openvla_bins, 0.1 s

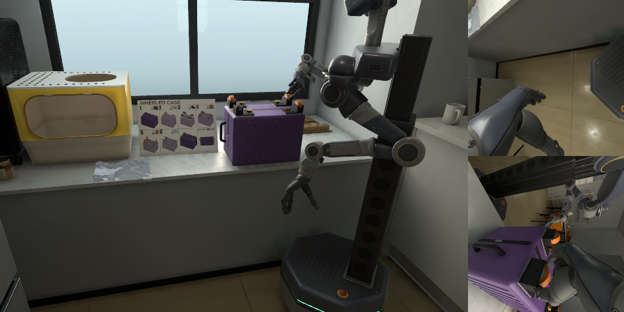R 294 -322 1726, -68 72 14, 24 40 -88, 27, tips 15 17 124, 15 73 125, 6 45 62, -10 43 56, -22 42 51. L 264 203 1244, 22 97 -5, 81 -21 -55, 96, tips 15 12 123, 21 -106 124, 4 -106 125, -13 -107 122, -28 -104 102. Base. Camera 1392, 3 -91 -41

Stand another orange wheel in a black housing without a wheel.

128 128 128 129 129 127 35 128 121 129 127 134 129 128 128 128 128 128 128 128 128 128 128 128 128 128 128 128 255 128 128 128 128 128 128 128 128 128 128 128 128 128 128 128 128 128 128
